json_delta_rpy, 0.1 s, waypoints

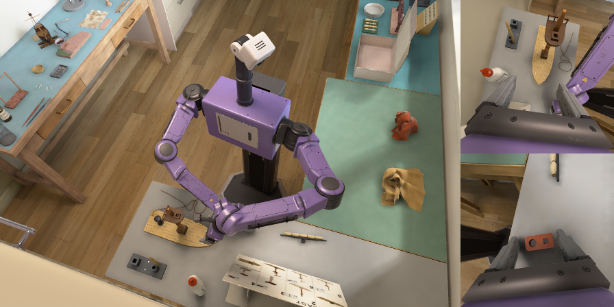R 357 179 21, -29 50 -82, 87 50 -1, 77. L 545 100 300, 10 -49 -87, -98 -20 0, 82. Base. Camera 768 409 1380, -43 -31 -85, -49 87 -7

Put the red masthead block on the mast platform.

{"right": {"position": {"x": -0.4, "y": 0.8, "z": -0.8}, "rotation": {"roll": 0.1, "pitch": -0.1, "yaw": -1.0}}, "left": {"position": {"x": -0.1, "y": -0.3, "z": 0.1}}}
